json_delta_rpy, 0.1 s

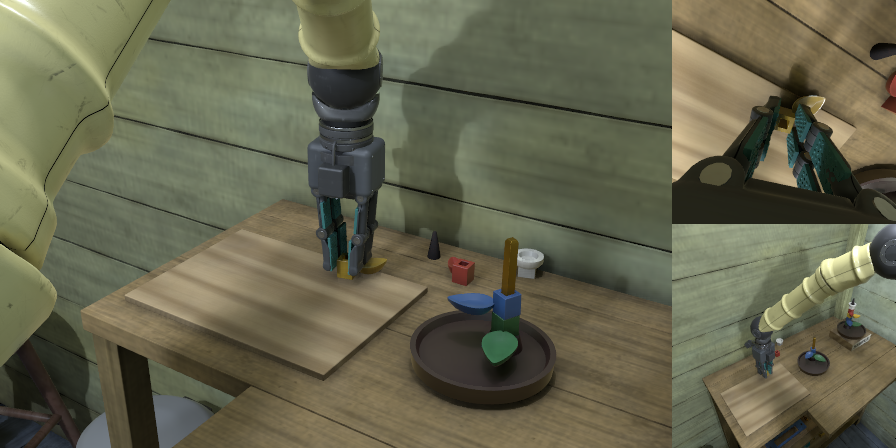R 825 -36 842, 0 0 -100, 13 -99 0, 20. Camera 13 -518 1331, 77 47 -43, 52 -86 -2

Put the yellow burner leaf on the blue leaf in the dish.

{"arm": {"position": {"x": 0.1, "y": -0.1, "z": 2.9}, "grip": 0.11}}
